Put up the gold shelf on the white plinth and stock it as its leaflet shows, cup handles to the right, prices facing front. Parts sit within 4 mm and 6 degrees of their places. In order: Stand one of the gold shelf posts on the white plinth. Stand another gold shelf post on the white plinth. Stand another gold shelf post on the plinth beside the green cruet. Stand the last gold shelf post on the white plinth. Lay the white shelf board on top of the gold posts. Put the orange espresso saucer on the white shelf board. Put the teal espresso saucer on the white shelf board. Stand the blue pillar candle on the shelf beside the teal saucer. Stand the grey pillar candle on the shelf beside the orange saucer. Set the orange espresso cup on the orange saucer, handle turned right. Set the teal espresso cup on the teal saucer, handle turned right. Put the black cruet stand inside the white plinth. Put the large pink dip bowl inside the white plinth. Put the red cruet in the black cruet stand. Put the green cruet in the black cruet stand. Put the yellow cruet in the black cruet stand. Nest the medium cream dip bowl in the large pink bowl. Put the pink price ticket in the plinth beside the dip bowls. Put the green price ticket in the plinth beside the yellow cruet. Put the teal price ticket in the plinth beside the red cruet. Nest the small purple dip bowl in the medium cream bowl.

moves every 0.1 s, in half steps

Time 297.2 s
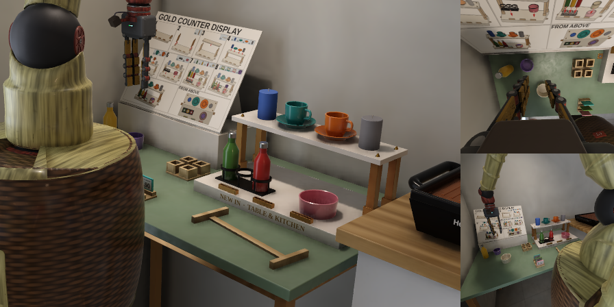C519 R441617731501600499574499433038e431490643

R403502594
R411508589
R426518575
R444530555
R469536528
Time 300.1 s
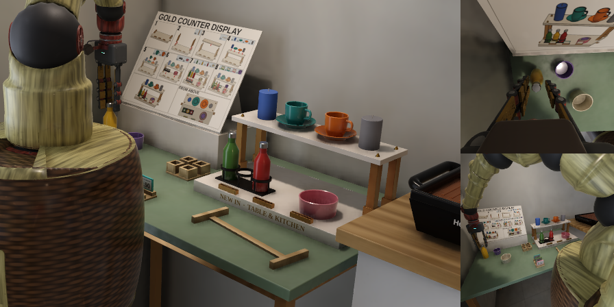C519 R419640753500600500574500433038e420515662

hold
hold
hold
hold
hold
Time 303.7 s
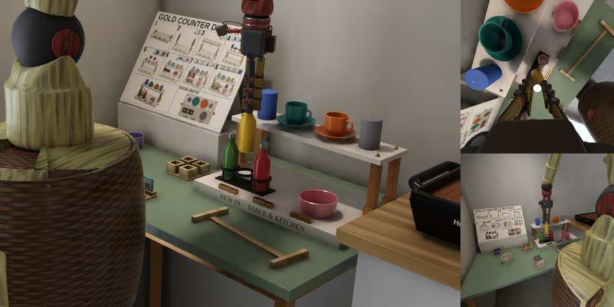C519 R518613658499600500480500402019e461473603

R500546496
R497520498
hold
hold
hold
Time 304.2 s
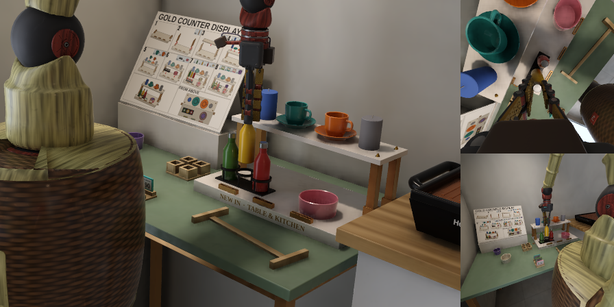C519 R518617658500600500479500402019e463475605

R500498500
hold
hold
hold
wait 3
R497508498
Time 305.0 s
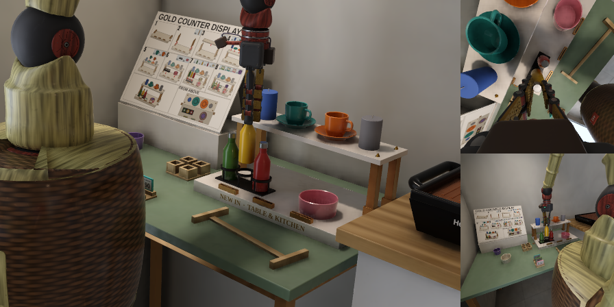C519 R518617658500600500479500402019e463476605

R497520498
R497526498
R498524499
R499524497
R499524497
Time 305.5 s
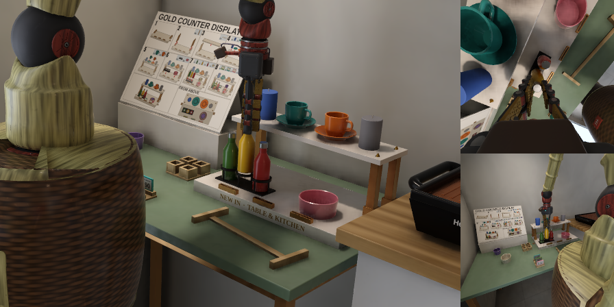C519 R518624658500600500479500402019e466479607

R499526497
R497528498
R497526498
R498520499
R498510499
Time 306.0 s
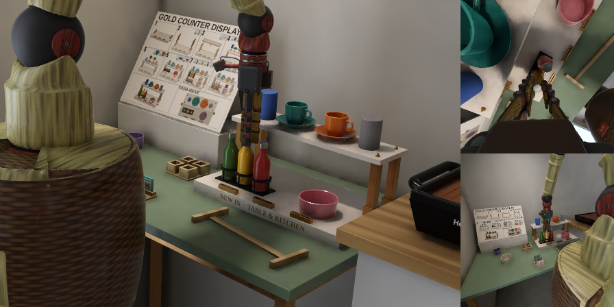C519 R518632658500600500479500402019e468482610

R498502499
hold
hold
R498500496500500500519
hold
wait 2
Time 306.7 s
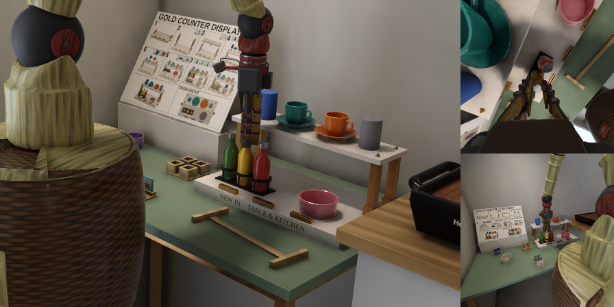C519 R518632658500600500479500402020e469483610

hold
R498498499
hold
hold
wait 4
R496496500
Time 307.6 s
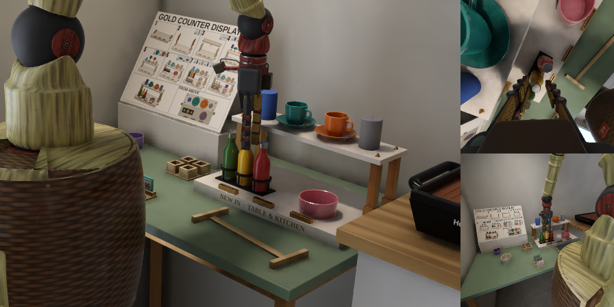C519 R518632658500600500479500402038e469483610

hold
hold
hold
R498476499500500500540
R497454501500500500540
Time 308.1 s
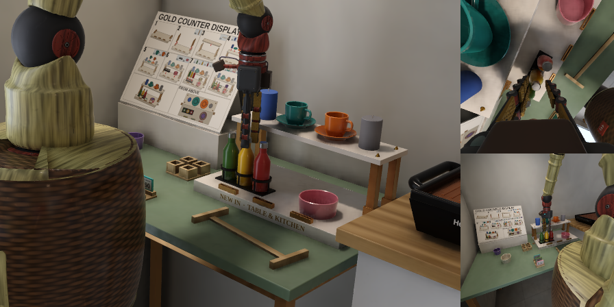C519 R517630658500600500479500402038e468482610

R491442504500498500540
R479448508500496500540
R455464522500492500540
R431478538500486500537
R406496554500480500500
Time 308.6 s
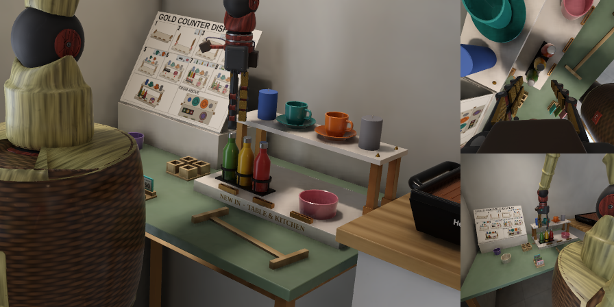C519 R507621664501600500487500401070e460476608

R392508562500478500500
R385520562499478502500
R384524564501478503500
R384526564502476501500
R385526565502476501500
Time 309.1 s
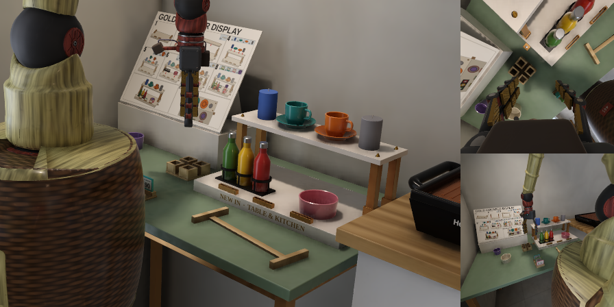C519 R477626680501600499507499400086e448478617

R385524565502476501500
R385524565502476504500
R386524563502476504500
R388526564502476501500
R392528562502478501500
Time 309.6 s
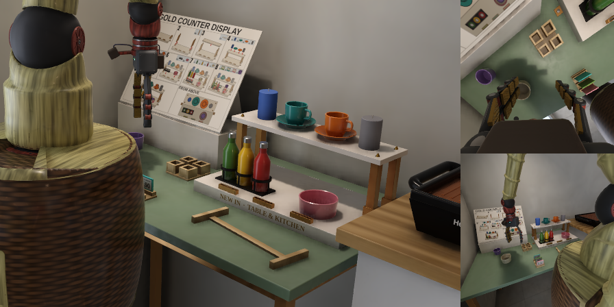C519 R448634697502600499528499404086e435483629

R397534558501480503500
R414540547502484504500
R438546535503486502500
R466544519
R487536506
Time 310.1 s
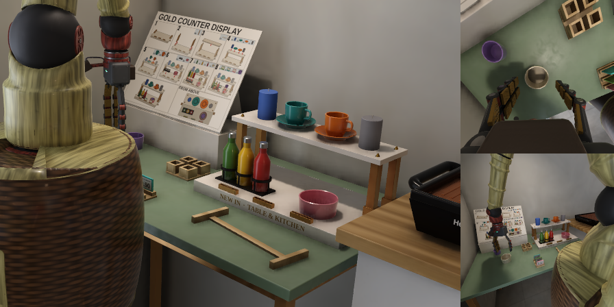C519 R430644707501600500539499408086e426492640

R500518500
R502504497
hold
hold
hold
hold
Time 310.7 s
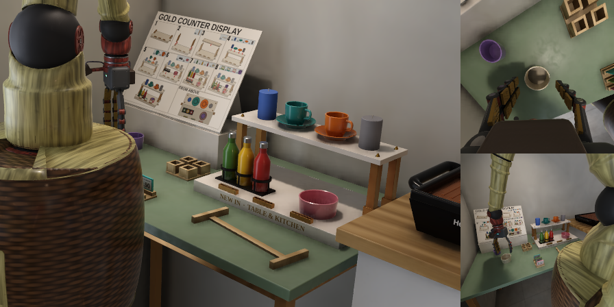C519 R430646707500600500539500408086e426494642

R503496499
R504496498
hold
hold
hold
R501520498
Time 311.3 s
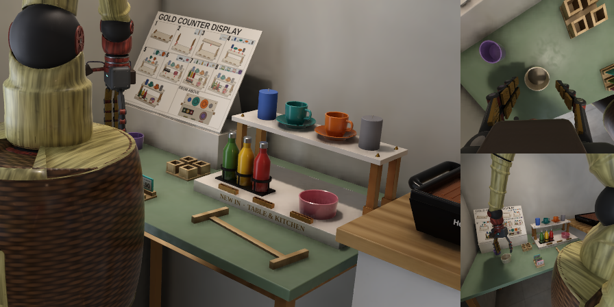C519 R431646707500600500539500408086e426494642

R501544498
R500554496
R501542498
R502522497
hold
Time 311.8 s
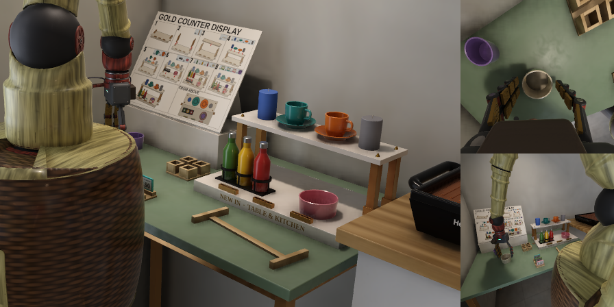C519 R431657707500600500539500408086e427501647

hold
R499496497
hold
hold
R501496498499500502483
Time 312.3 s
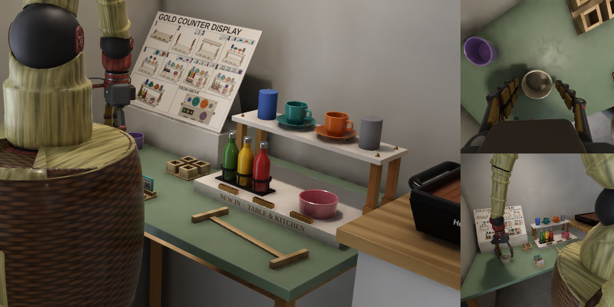C519 R431657707500600500539500408086e427501647

hold
hold
hold
hold
hold
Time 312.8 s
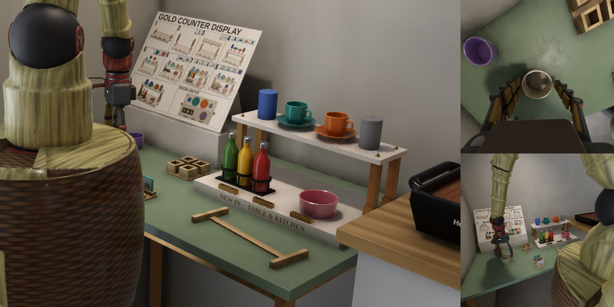C519 R431657707500600500539500408075e427501647

hold
hold
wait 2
R502476497
R505454491
R519438476
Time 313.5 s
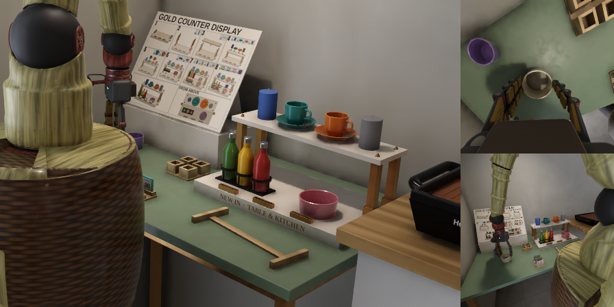C519 R431655707500600500539500408072e427498645

R535440453
R556448428
R573458408
R584468396
R588472394
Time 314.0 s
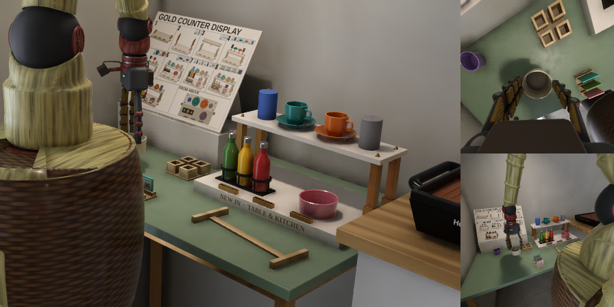C519 R446642688499600501539501408072e435485630

R590476395
R591478396
R595478401
R598476404
R601474406
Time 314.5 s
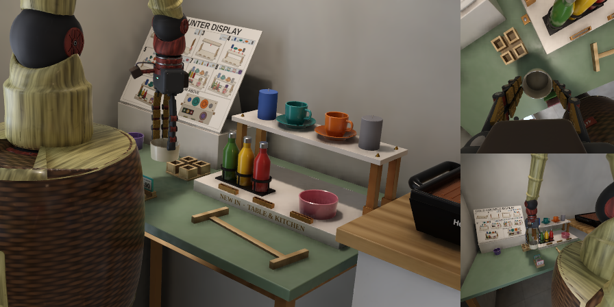C519 R470636663499600501539501408072e446478614

R605476408
R609476413
R611476417
R616474422
R616476424
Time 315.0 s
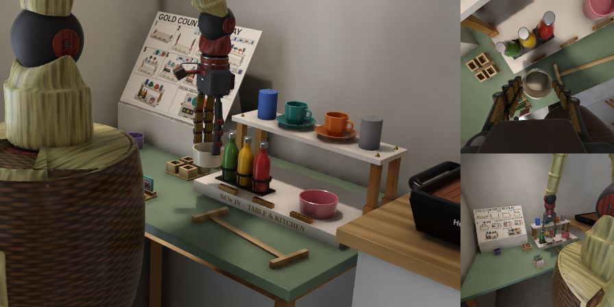C519 R498631642499600501539501408072e457474600

R619476431
R622476435
R624476438
R626478444
R624482450499500497500
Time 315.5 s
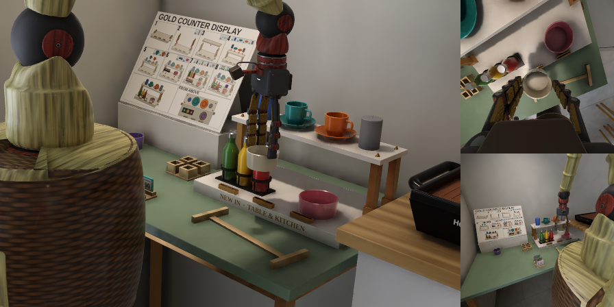C519 R529625626499600500539501408072e471476592

R622490458
R611506470
R598522483
R572536500
R547542511
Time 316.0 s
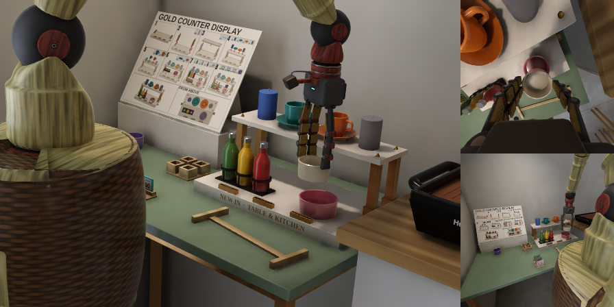C519 R556629620499600500539501408072e487486591

R521538512
R507526509
hold
R499500502
hold
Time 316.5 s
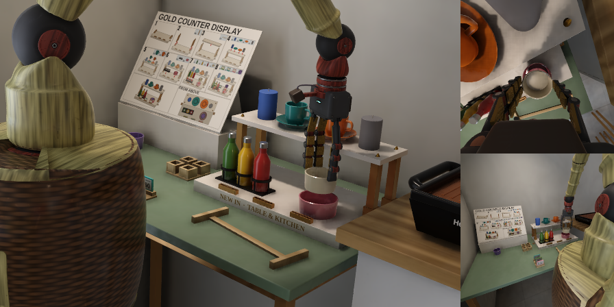C519 R559635621500600500539500408072e491490593

hold
hold
hold
R496496500
hold
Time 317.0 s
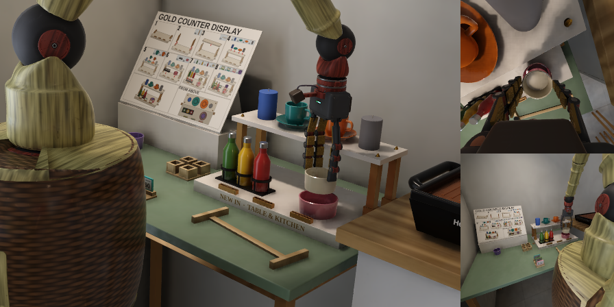C519 R559635622500600500539500408072e491490593

R496494500
hold
hold
R497510498
R498524499
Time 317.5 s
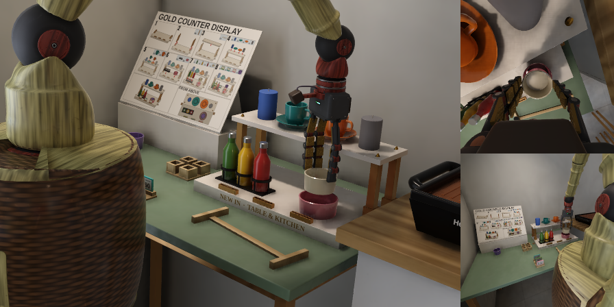C519 R558637622500600500539500408072e491491594

R497532498
R497528501
R496528500
R497528498
R497528498
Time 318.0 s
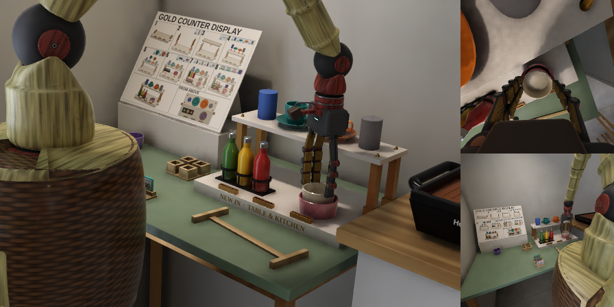C519 R558645622500600500539500408072e495496595

R500524500
R498514499
hold
hold
hold
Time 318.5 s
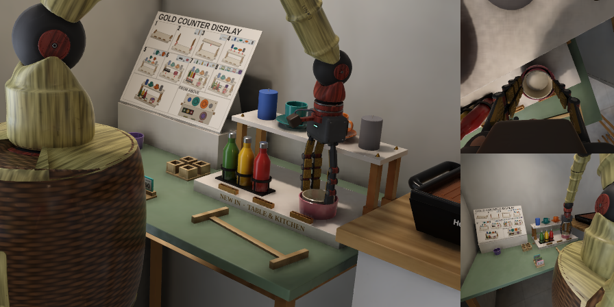C519 R558649622500600500539500408072e497498596

hold
R497496501500500500514
hold
hold
R498496499
hold
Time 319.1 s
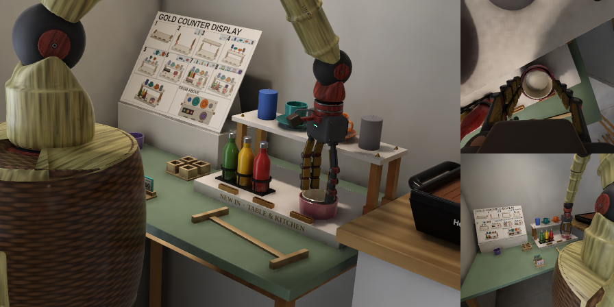C519 R558649622500600500539500408082e497498596

hold
hold
hold
R494474499
R488452500500498500500
R466438506500496500500
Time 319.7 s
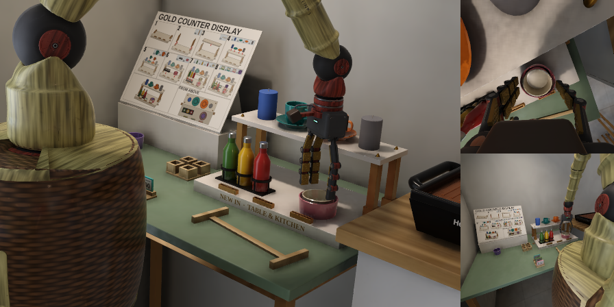C519 R558646622500600500539500408086e494495595

R437442509500494500500
R405452516500490500500
R379464520500486500500
R364480522499484502500
R361488523500484500500
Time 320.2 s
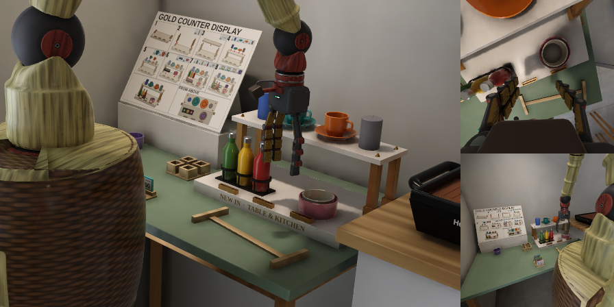C519 R533634626501600500548500412086e477482595

R360496525499486502500
R361498523501486503500
R361498523501484503500
R360498522501484503500
R359498524501484503500
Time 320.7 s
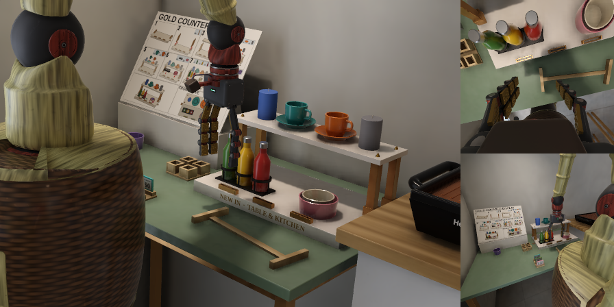C519 R498634632501600500559499419086e458474597

R360500525501484503500
R360500525501484503500
R361500523502484501500
R367504522501486503500
R375510519501486503500
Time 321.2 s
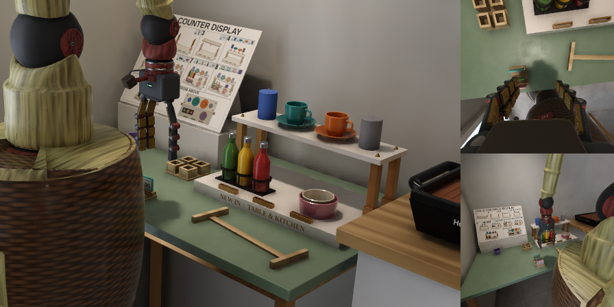C519 R463635637502600499570498428086e440471599

R397522518502488504500
R420532513502490504500
R455536506
R482532503
R497520501
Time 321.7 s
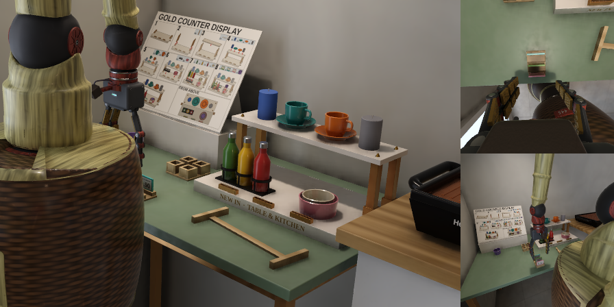C519 R445642641501600500574499433086e434475607

hold
hold
hold
hold
hold
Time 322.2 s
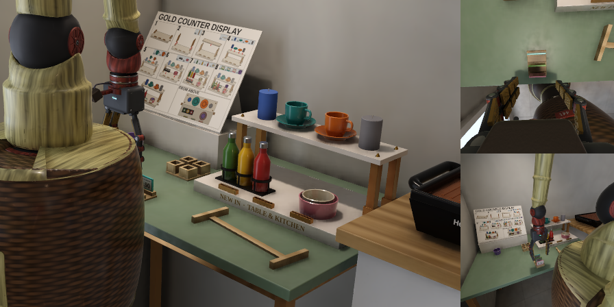C519 R445644641500600500574500433086e435476608

R504498498
hold
hold
hold
R500518496500500500476
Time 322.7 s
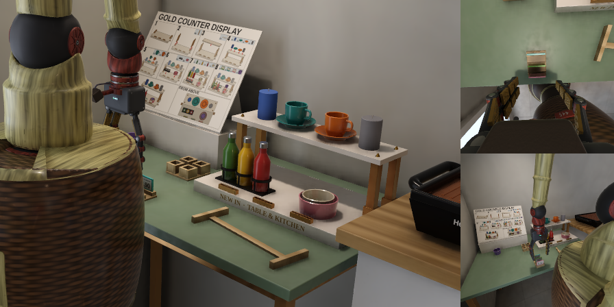C519 R445644641500600500574500433086e435476608

R502540497
R502552497
R501550498
R499542497
R499534495
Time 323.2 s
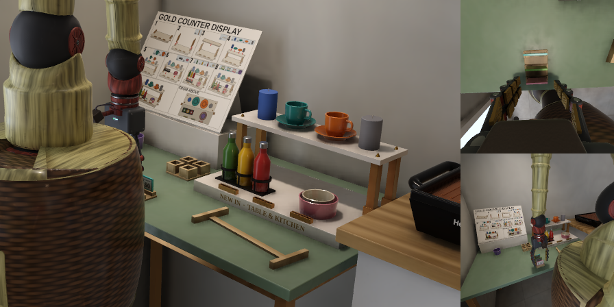C519 R446656641500600499574500433078e438485618

R501518498
hold
R501498498
hold
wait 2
R501496498500500500483
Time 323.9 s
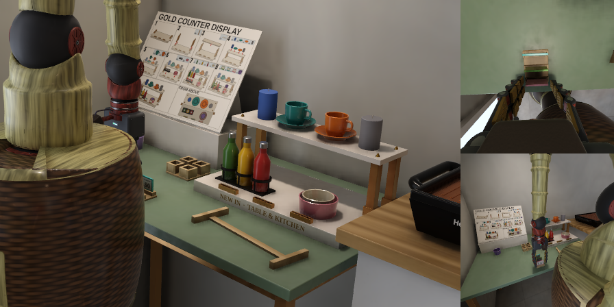C519 R445659640500600500574500433062e439487620

hold
hold
hold
hold
hold
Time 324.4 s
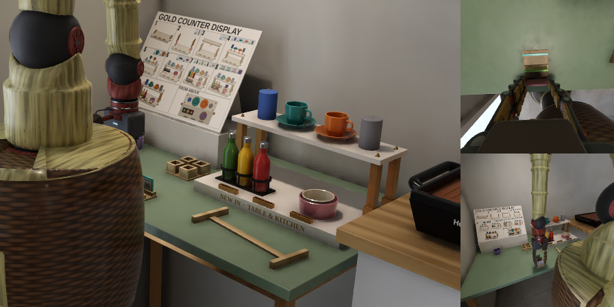C519 R445658640500600500574500433049e439487620

hold
hold
hold
hold
R501478498
R505458496
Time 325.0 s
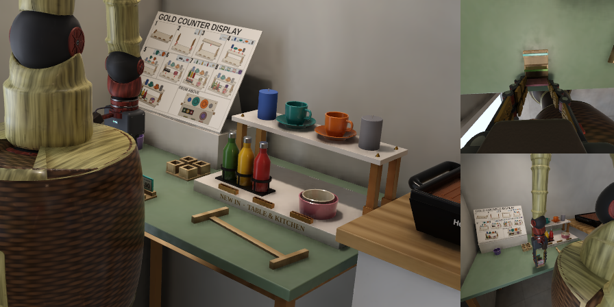C519 R446656641500600500574500433049e439486619

R521446492
R542448483
R575456475
R603464467
R621476460
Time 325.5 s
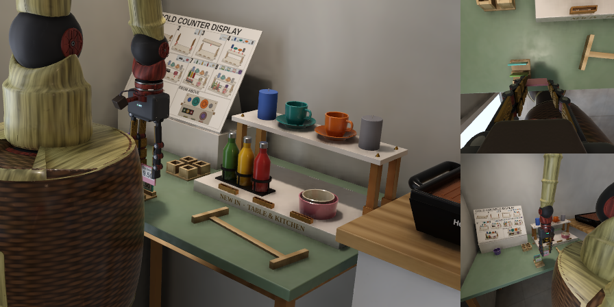C519 R463645635499600501574501433049e444477607

R627482458
R628488457
R629488455
R630488456
R630490456
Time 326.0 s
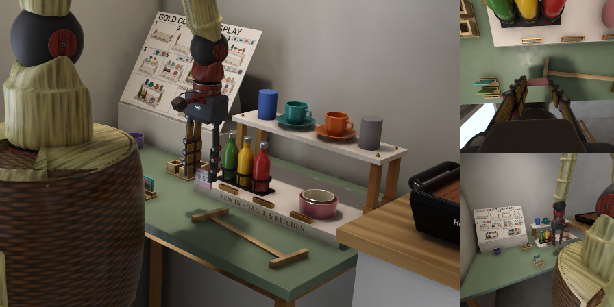C519 R492642626499600501574501433049e461478598

R629490458
R629490458
R628490457
R628488457
R622490458
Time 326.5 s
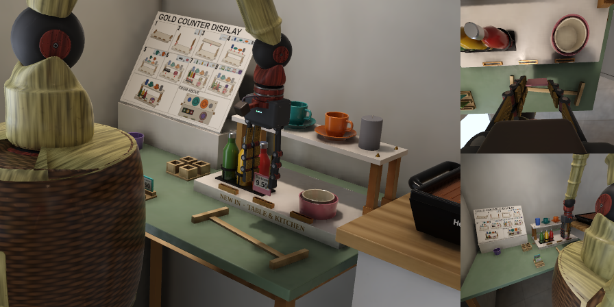C519 R528640615499600501574501433049e476482591

R615494463
R592502470
R569510478
R538518487
R515520495
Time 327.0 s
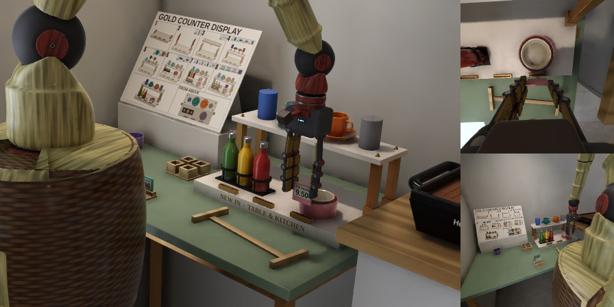C519 R547642609500600500574500433049e488488588

R501512498
R498504499
hold
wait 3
R496496500
hold
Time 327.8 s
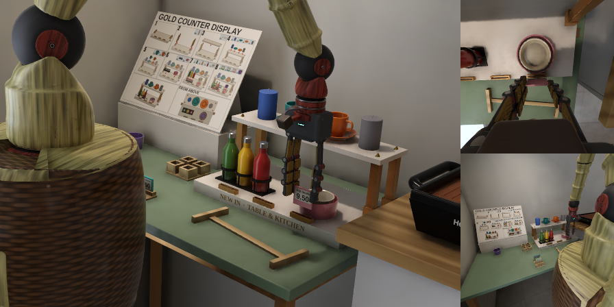C519 R547644609500600500574500433049e489490589

hold
hold
R498496499
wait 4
R497510501
R499522502
R497528501
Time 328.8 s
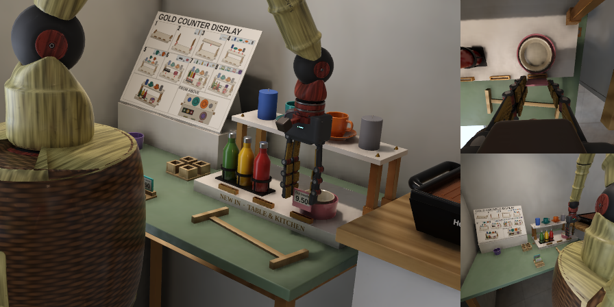C519 R547646609500600500574500433049e490491589

R498524499
R497524498
R497522498
R498514499
hold
